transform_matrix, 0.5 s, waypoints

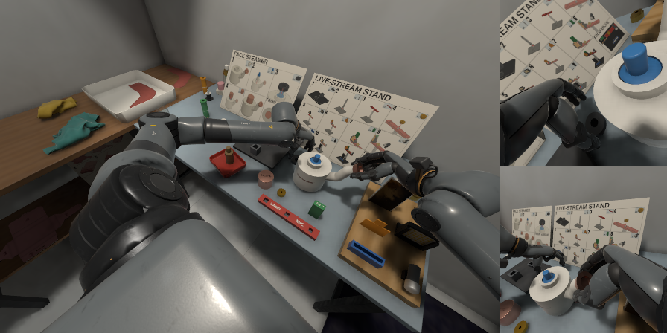R 559 35 962, -15 67 -73, 98 22 0, 26, tips 17 23 123, 25 65 125, 6 66 125, -14 61 121. L 615 239 855, 1 0 -100, -95 31 -1, 76, tips 16 0 123, 28 -93 125, 6 -93 125, -13 -40 67. Base. Head 42 50. Camera 108 52 1357, 48 43 -76, 67 -74 0
right matrix: -0.159 0.976 -0.147 0.559 0.710 0.216 0.670 0.035 0.686 0.002 -0.727 0.962; gripper: 0.026; thumb: 0.017 0.023 0.123; index: 0.025 0.065 0.125; middle: 0.006 0.066 0.125; ring: -0.014 0.061 0.121
left matrix: -0.314 -0.949 0.006 0.615 -0.949 0.314 -0.001 0.239 -0.001 -0.006 -1.000 0.855; gripper: 0.076; thumb: 0.016 0.000 0.123; index: 0.028 -0.093 0.125; middle: 0.006 -0.093 0.125; ring: -0.013 -0.040 0.067
base: 0.000 0.000 0.000
head: 0.739 0.869

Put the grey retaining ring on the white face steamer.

right matrix: -0.159 0.976 -0.149 0.558 0.710 0.218 0.670 0.035 0.686 0.001 -0.727 0.963; gripper: 0.011; thumb: 0.020 0.039 0.120; index: 0.024 0.051 0.120; middle: 0.005 0.061 0.123; ring: -0.014 0.060 0.121
left matrix: -0.304 -0.952 0.019 0.616 -0.953 0.304 -0.001 0.241 -0.005 -0.018 -1.000 0.828; gripper: 0.063; thumb: 0.016 -0.006 0.123; index: 0.028 -0.086 0.125; middle: 0.006 -0.086 0.125; ring: -0.013 -0.040 0.066
head: 0.736 0.867
